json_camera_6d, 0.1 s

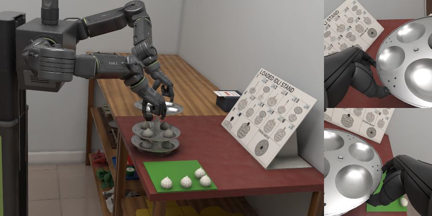R -28 27 1535, -6 87 49, 98 14 -12, 31, tips 13 9 105, 13 69 105, 5 37 62, -8 34 55, -17 33 50. L 0 -27 1697, -12 98 18, -98 -14 12, 33, tips 13 -9 105, 11 -73 105, 5 -36 61, -8 -34 54, -17 -33 49. Base. Camera 703, 9 -94 -33
{"right": {"position": [-0.028, 0.027, 1.535], "rotation": [0.169, -0.475, 0.863, 0.984, 0.138, -0.117], "gripper": 0.031, "thumb": [0.013, 0.009, 0.105], "index": [0.013, 0.069, 0.105], "middle": [0.005, 0.037, 0.062], "ring": [-0.008, 0.034, 0.055], "little": [-0.017, 0.033, 0.050]}, "left": {"position": [0.000, -0.027, 1.697], "rotation": [-0.138, 0.158, -0.978, -0.983, -0.144, 0.115], "gripper": 0.033, "thumb": [0.013, -0.009, 0.105], "index": [0.011, -0.073, 0.105], "middle": [0.005, -0.036, 0.061], "ring": [-0.008, -0.034, 0.054], "little": [-0.017, -0.033, 0.049]}, "base": [0.000, 0.000, 0.000]}

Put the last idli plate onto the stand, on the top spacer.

{"right": {"position": [-0.031, 0.049, 1.544], "rotation": [0.171, -0.475, 0.863, 0.983, 0.138, -0.119], "gripper": 0.030, "thumb": [0.015, 0.010, 0.105], "index": [0.012, 0.070, 0.105], "middle": [0.005, 0.037, 0.062], "ring": [-0.008, 0.034, 0.055], "little": [-0.018, 0.033, 0.050]}, "left": {"position": [-0.003, -0.005, 1.704], "rotation": [-0.142, 0.156, -0.978, -0.982, -0.144, 0.119], "gripper": 0.032, "thumb": [0.013, -0.009, 0.105], "index": [0.013, -0.071, 0.106], "middle": [0.005, -0.036, 0.061], "ring": [-0.008, -0.034, 0.055], "little": [-0.018, -0.033, 0.049]}, "base": [0.000, 0.000, 0.000]}
